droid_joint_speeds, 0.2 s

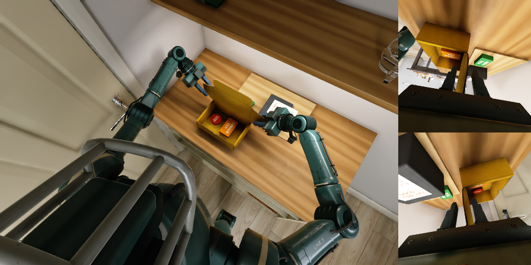R joints 53 37 -61 81 96 -59 -54, 541 -90 133, 12 71 -70, -98 18 1, 33. L joints 57 16 -21 39 72 -99 -95, 587 172 140, -12 -70 -70, 98 -18 0, 34. Torso joints 479. Base. Camera 157 -123 953, 26 27 -93, 45 -88 -13

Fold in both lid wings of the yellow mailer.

[0.00, 0.00, 0.00, 0.00, 0.00, 0.00, 0.00, 0.98, 0.01, -0.01, -0.01, -0.01, -0.01, -0.01, 0.01, 1.00, 0.000, 0.000, 0.000, 0.00]
